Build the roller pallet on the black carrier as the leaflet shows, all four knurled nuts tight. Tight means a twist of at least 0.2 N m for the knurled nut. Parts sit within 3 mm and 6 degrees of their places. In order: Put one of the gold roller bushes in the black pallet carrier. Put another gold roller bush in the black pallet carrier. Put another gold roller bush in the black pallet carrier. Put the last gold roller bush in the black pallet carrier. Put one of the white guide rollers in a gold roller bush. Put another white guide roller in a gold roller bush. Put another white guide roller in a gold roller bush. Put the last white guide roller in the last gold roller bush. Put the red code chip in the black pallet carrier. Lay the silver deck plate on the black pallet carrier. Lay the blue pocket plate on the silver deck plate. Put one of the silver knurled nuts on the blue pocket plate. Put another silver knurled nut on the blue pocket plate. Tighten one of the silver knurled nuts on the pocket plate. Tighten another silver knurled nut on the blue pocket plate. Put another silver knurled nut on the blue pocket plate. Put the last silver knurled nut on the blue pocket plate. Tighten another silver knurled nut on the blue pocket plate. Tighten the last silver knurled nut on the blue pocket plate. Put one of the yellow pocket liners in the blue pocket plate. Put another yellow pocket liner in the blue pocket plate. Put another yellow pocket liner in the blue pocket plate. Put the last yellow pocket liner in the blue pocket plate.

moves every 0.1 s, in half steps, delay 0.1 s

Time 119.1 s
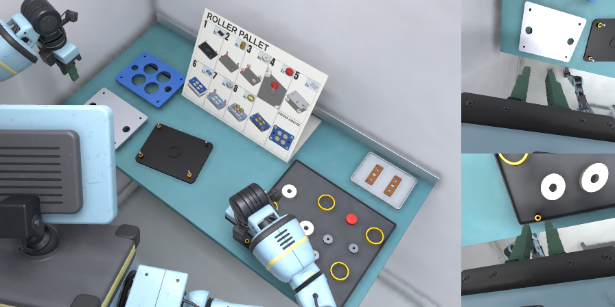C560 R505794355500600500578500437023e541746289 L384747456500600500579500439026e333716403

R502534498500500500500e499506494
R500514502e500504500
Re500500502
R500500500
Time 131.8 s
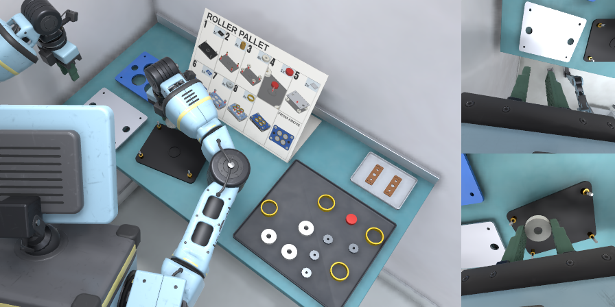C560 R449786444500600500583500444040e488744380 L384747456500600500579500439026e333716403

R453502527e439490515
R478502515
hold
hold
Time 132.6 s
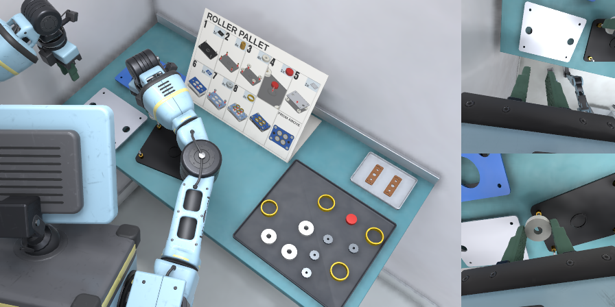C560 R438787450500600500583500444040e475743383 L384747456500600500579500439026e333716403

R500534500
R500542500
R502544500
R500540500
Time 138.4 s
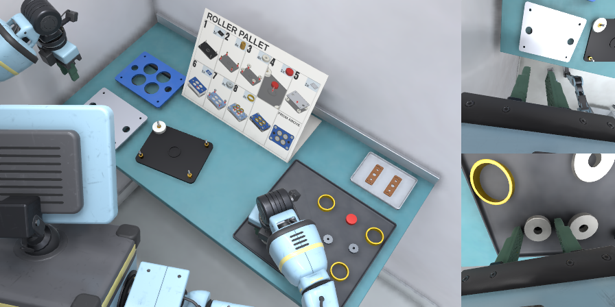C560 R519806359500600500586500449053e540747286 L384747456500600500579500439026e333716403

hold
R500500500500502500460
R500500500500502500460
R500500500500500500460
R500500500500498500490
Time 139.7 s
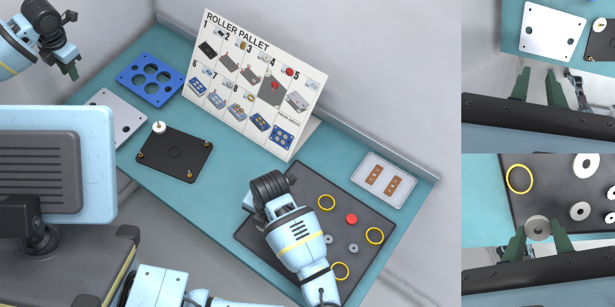C560 R514787364500600500586500449041e541746291 L384747456500600500579500439026e333716403

R419494567e498502611
R417500567500500498500e487502615
R417500567e479502614
R419498567
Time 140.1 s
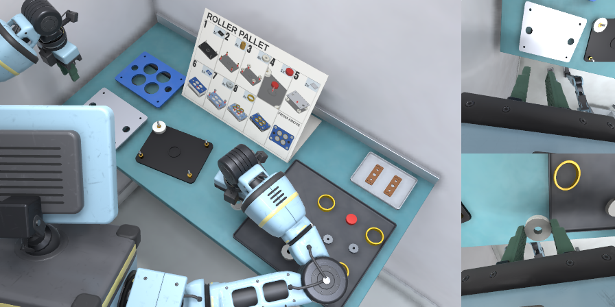C560 R494786381501600500586499449041e539748322 L384747456500600500579500439026e333716403

R419500567
R417500567
R417500567
R422500565
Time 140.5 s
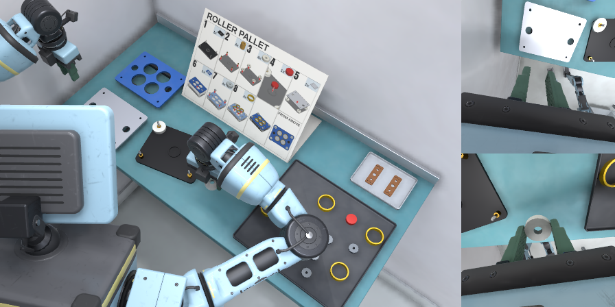C560 R479786394500600500586500449041e533748339 L385747456500600500579500439026e333716403

R426500560e446494577
R443502546e458490554
R461502531e471494534
R482500515e488502514
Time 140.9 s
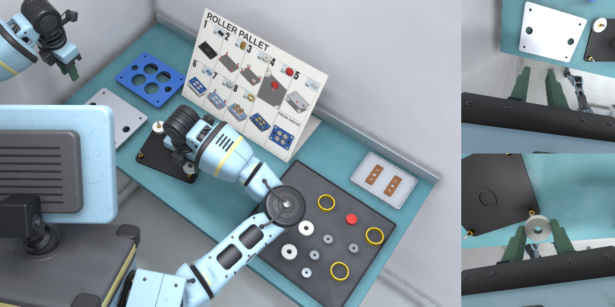C560 R464786406500600500586500449041e521747357 L384747456500600500579500439026e333716403

R495502505
hold
hold
R500504500
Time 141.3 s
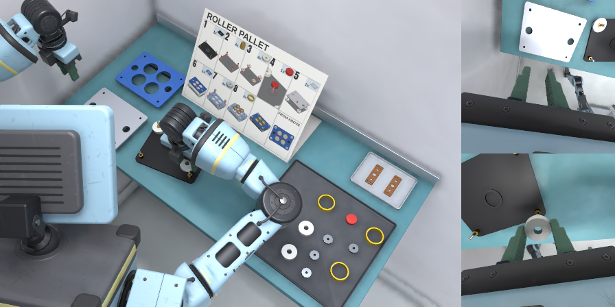C560 R463786407500600500586500449041e520747358 L384747456500600500579500439026e333716403

R500512502498500500500
R500524502
R500534502
R500542500
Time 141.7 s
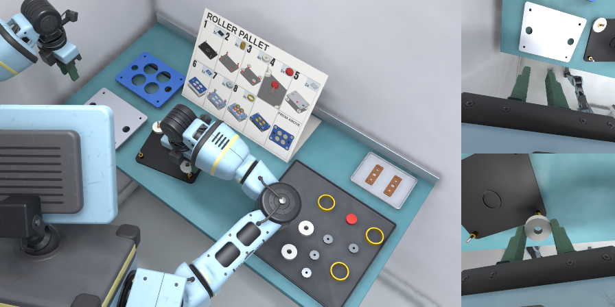C560 R463790407500600499586499449041e520749358 L384747456500600500579500439026e333716403

R500544500
R500540500
R500536500
R500530500
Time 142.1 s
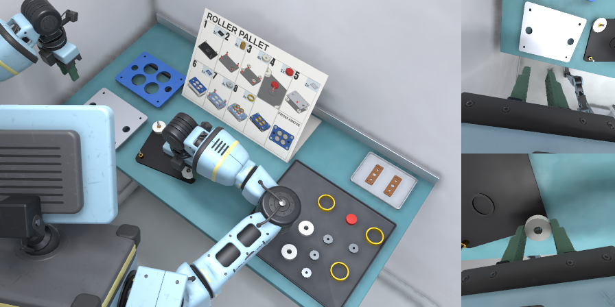C560 R463799407500600499586499449041e520753358 L384747456500600500579500439026e333716403

R500524500
R500520500
R502518500
R500510500
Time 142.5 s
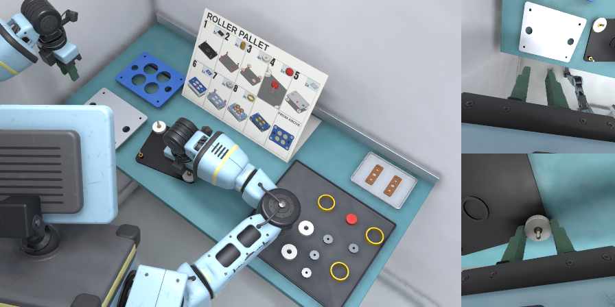C560 R463804407500600499586499449041e520756357 L384747456500600500579500439026e333716403

R500502500
R500500500
hold
R500500500500500500512
hold
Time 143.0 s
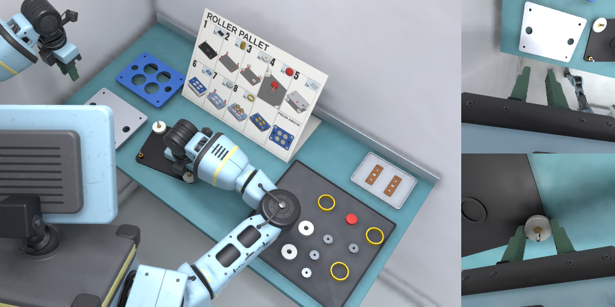C560 R463805407500600499586499449042e520757357 L384747456500600500579500439026e333716403

hold
hold
R500496500
R500478500
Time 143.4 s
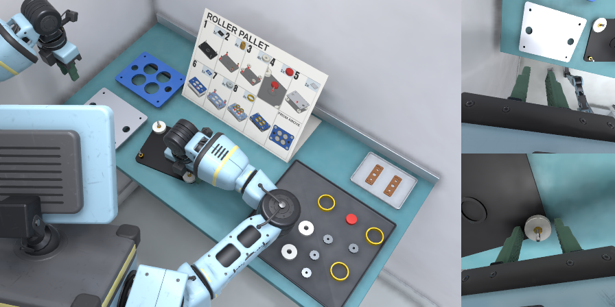C560 R463805407500600499586499449053e520757357 L384747456500600500579500439026e333716403

R502454498e504472499
R509430491
R521420483
R546442462
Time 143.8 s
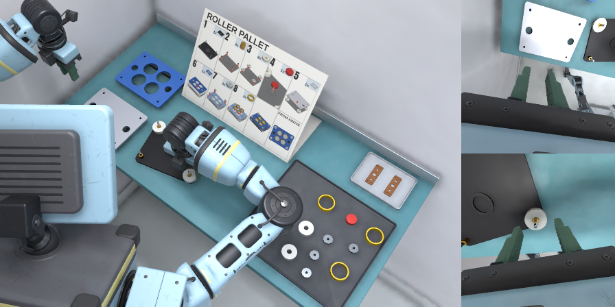C560 R465791406500600500586500449053e522750356 L384747456500600500579500439026e333716403

R569472442500498500500
R583492433
R583500431
R583500431
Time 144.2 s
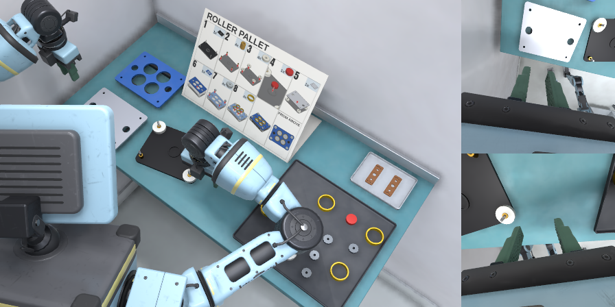C560 R479788394500600500586500449053e531749344 L385747456500600500579500439026e333716403

R583500431
R583502431
R583502431
R581500433500498500500
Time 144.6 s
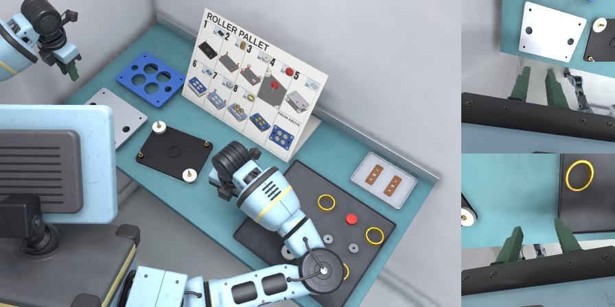C560 R499788377500600500586500449053e541749314 L384747456500600500579500439026e333716403

R581500433
R583500433
R583500433
R583502433500500500500e487492399
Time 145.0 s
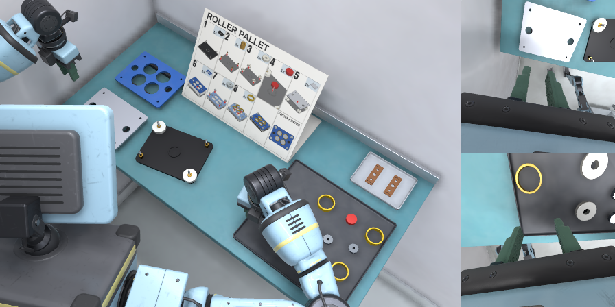C560 R517788362500600500587500450053e541746290 L384747456500600500579500439026e333716403

R580506435e482500406
R569526445e479498420
R553550459500500500500e482496445
R530556476
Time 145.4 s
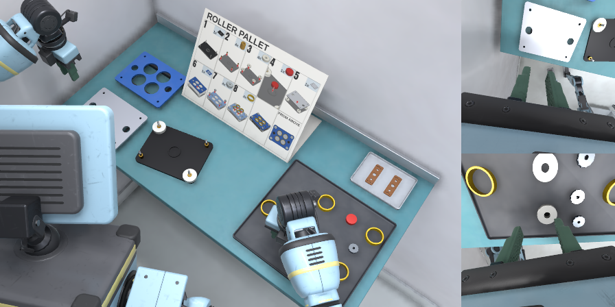C560 R532793349500600500587500450053e537745273 L384747456500600500579500439026e333716403

R511544492
R500524500
hold
hold
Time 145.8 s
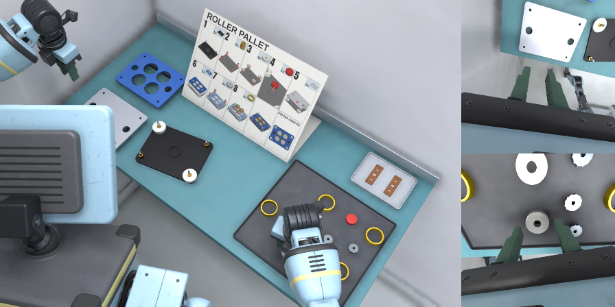C560 R533799348500600500587500451053e536745271 L384747456500600500579500439026e333716403

R500500500
R500502500
R500510500
R500520500
R500524500
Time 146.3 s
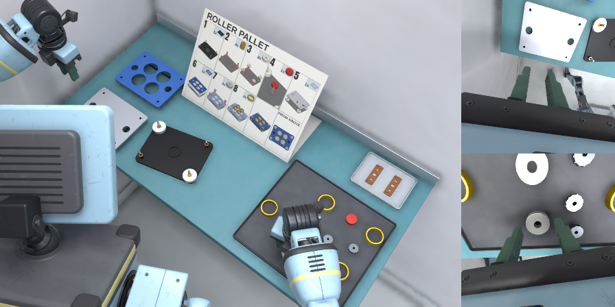C560 R533801348500600500587500450053e536745271 L384747456500600500579500439026e333716403

R500522502
R498518500
R500514500
hold
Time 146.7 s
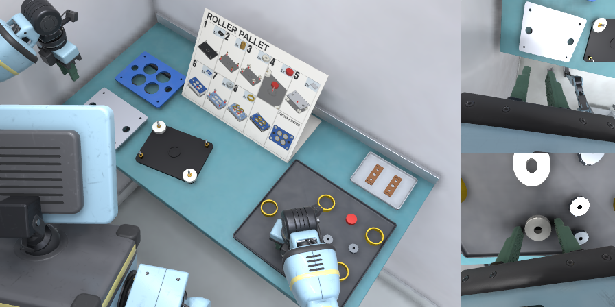C560 R533806348500600500587500450053e536745272 L384747456500600500579500439026e333716403

hold
hold
R500500500500500500460
R500500500500500500460
R500500500500500500460
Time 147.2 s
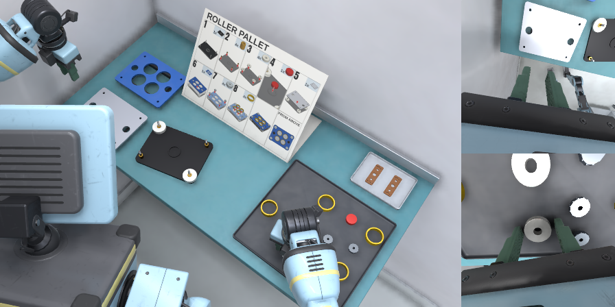C560 R533806348500600500587500451046e536745272 L384747456500600500579500439026e333716403

R500500500500500500490
R500488500500500500490
R500468500500500500490
R496442501
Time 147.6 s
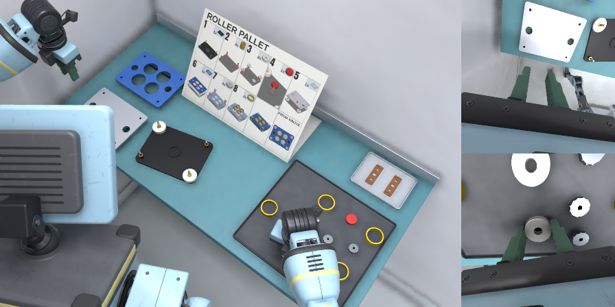C560 R533804348500600500587500451040e536745272 L384747456500600500579500439026e333716403

R489418506
R471420518
R446444537
R426470552
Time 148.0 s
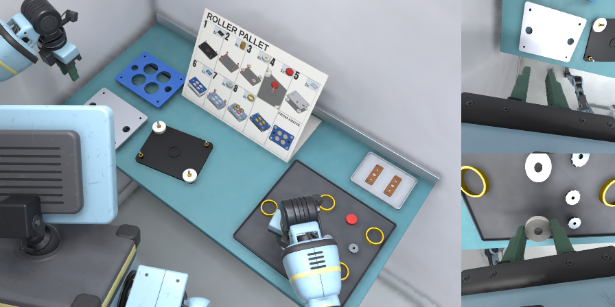C560 R530790350500600501587500450040e537745274 L384747456500600500579500439026e333716403

R416488560
R412496560
R412500560
R412500560e502506611
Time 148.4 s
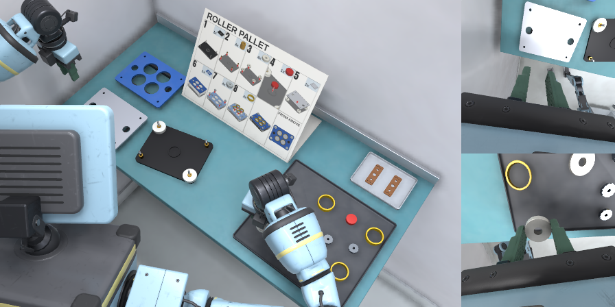C560 R513786363500600500587500450040e541746293 L384747456500600500579500439026e333716403

R412500560500498500500e494502612
R414498560e486498611
R414500560500500500500
R414500560
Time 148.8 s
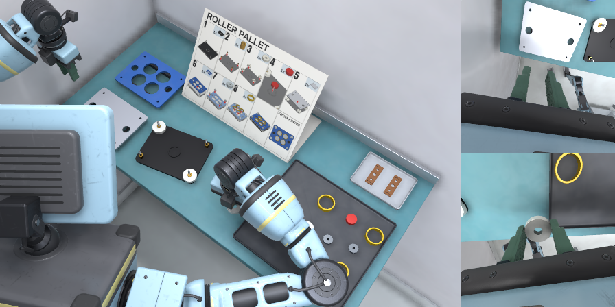C560 R492786378500600500587500451040e539747324 L384747456500600500579500439026e333716403

R414500560
R412500560
R412500560
R412500560
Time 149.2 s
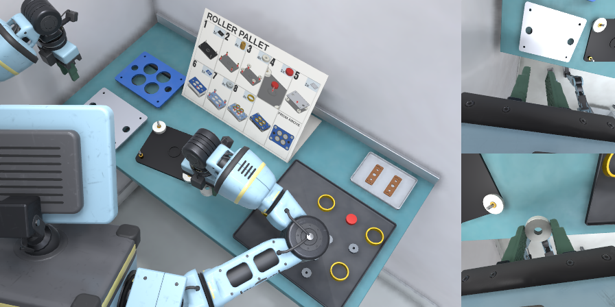C560 R475786390500600500587500451040e532748341 L384747456500600500579500439026e333716403

R414498562e435492585
R414498562e430486579
R412498560
R412500560
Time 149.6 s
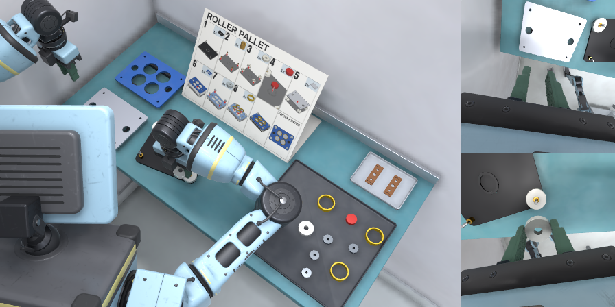C560 R457786403500600500587500451040e518747360 L384747456500600500579500439026e333716403

R414502560
R414500560
R417500558
R430500550
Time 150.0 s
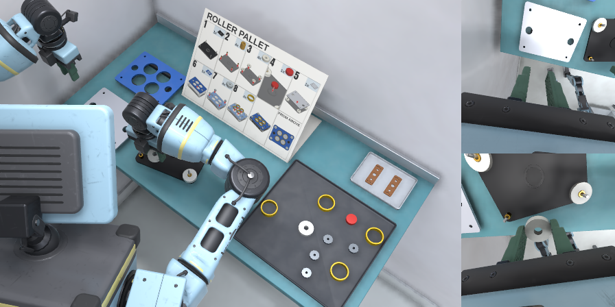C560 R436786418500600500587500451040e495746377 L384747456500600500579500439026e333716403

R450502537
R472502522
R489500508
hold
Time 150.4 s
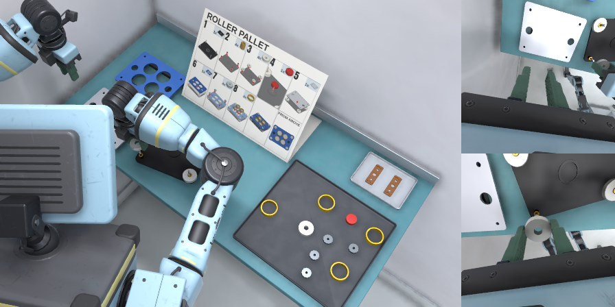C560 R426786425500600500587500451040e487746380 L384747456500600500579500439026e333716403

hold
hold
R500516500e504500499
R500530500
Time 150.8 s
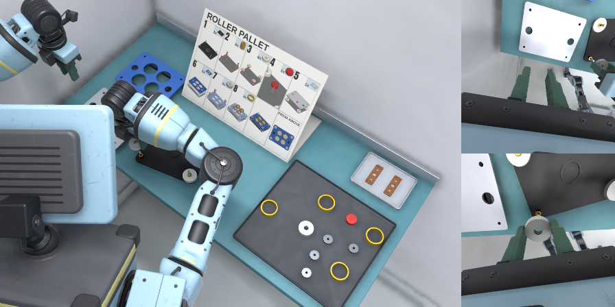C560 R426788425500600500587500451040e487746380 L384747456500600500579500439026e333716403

R500536500
R500538500
R500540500498500500500
R500538500
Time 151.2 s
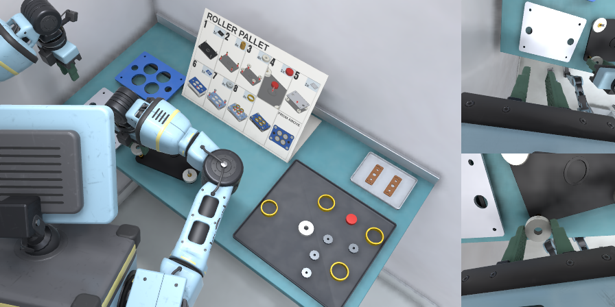C560 R426795425500600500587500451040e487748380 L384747456500600500579500439026e333716403

R498534500
R500530500
R500522500
R500518500
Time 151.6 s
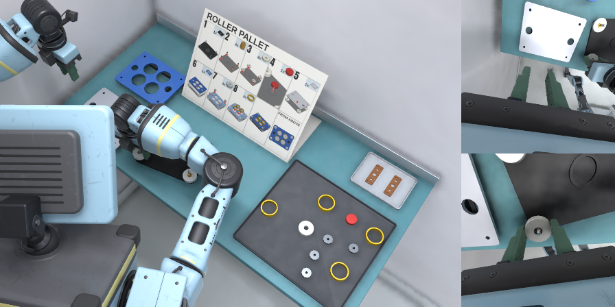C560 R426802425500600499587500451040e487753380 L384747456500600500579500439026e333716403

R500518500
R500516500
R500510500
hold
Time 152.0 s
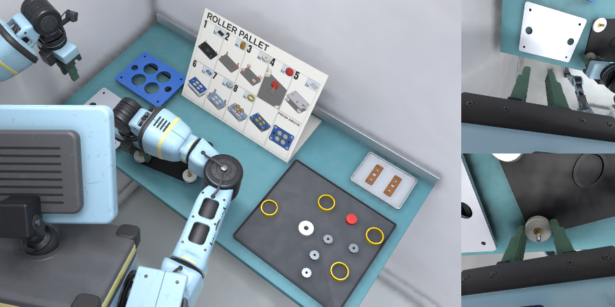C560 R426805425500600499587500451040e487755380 L384747456500600500579500439026e333716403

hold
hold
R500500500500500500513
hold
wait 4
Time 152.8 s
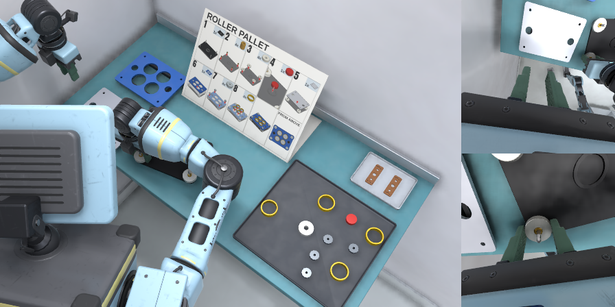C560 R426805425500600499587500451048e487755380 L384747456500600500579500439026e333716403

hold
hold
R500488498
R500468498
R504444499
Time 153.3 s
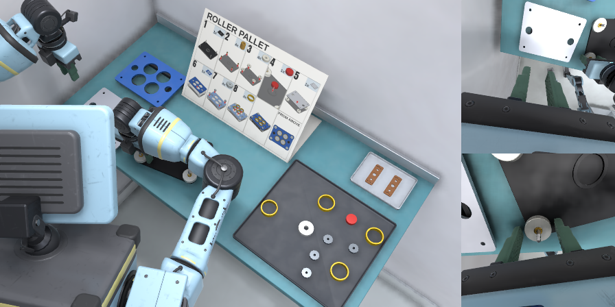C560 R426804425500600499587500451053e488754380 L384747456500600500579500439026e333716403

R513422494e510454498
R535426483
R565454467
R587482458
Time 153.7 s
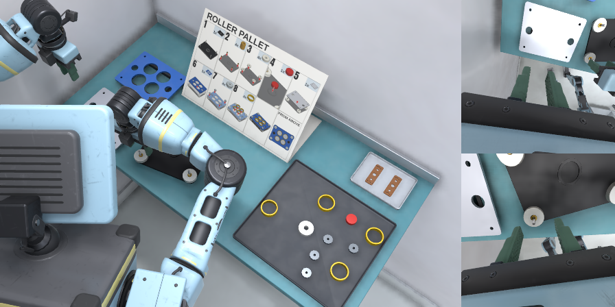C560 R431789422500600500587500451053e495747377 L384747456500600500579500439026e333716403

R596494455
R594500453
R594502453e582502437
R594500453e579498431
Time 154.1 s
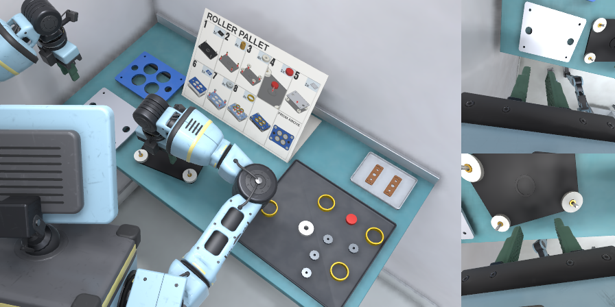C560 R451788412500600500587500451053e513748365 L384747456500600500579500439026e333716403

R596500455
R594502455
R594500455
R594500453500498500500
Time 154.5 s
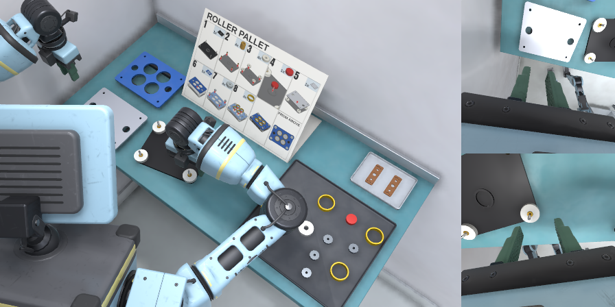C560 R469788403500600500587500451053e525748353 L384747456500600500579500439026e333716403

R594500453
R594500455
R594502455
R594500455
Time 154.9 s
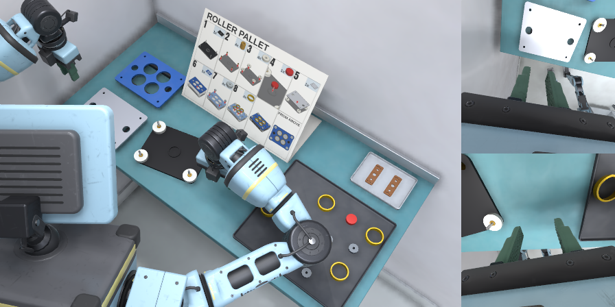C560 R492788391500600500587500452053e537749329 L384747456500600500579500439026e333716403

R594500455
R596500455
R596500455
R594500455500500500500
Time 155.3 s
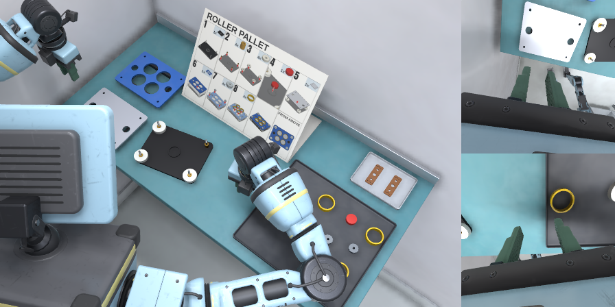C560 R510788382500600500587500452053e541749314 L384747456500600500579500439026e333716403

R593500457
R593500457
R594502455
R585516460
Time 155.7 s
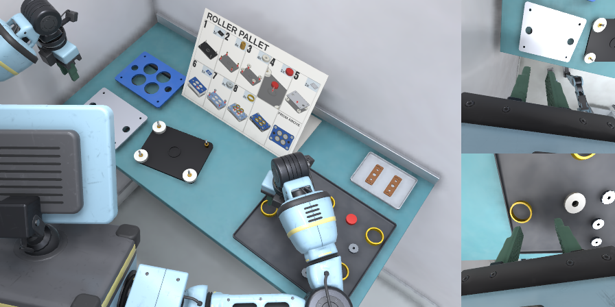C560 R532788371500600500588500452053e541747295 L384747456500600500579500439026e333716403

R569542468
R545556480
R520550491502500500500
R504534499
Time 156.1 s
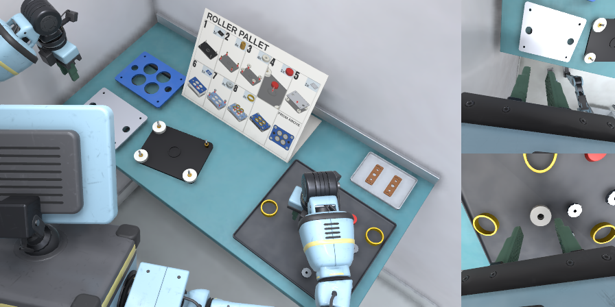C560 R545796365500600500588500452053e541746288 L385747456500600500579500439026e333716403

hold
hold
hold
R500500500
hold
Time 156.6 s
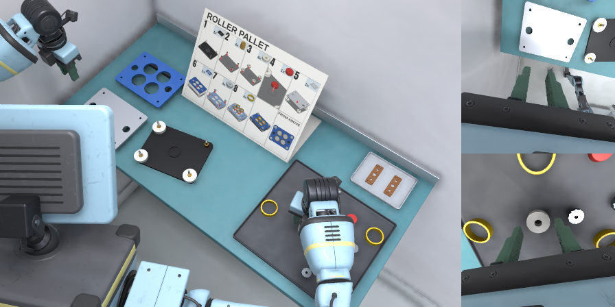C560 R545799365500600500588500452053e541746288 L384747456500600500579500439026e333716403

R498502500
hold
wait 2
R500510500
R500520500
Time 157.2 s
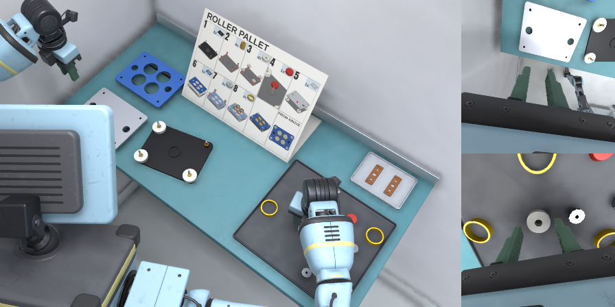C560 R545800365500600500588500452053e541746288 L384747456500600500579500439026e333716403

R500524500
R500522500
R500518500
R500514500
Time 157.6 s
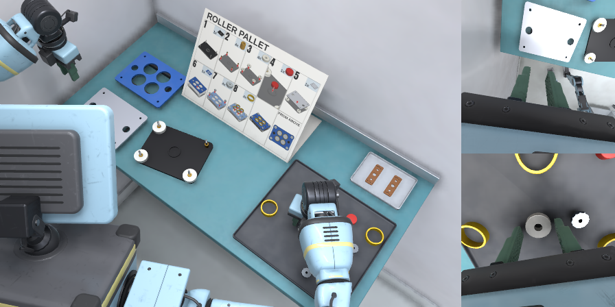C560 R545804365500600500588500452053e541747288 L384747456500600500579500439026e333716403

hold
hold
hold
R502500500500500500460
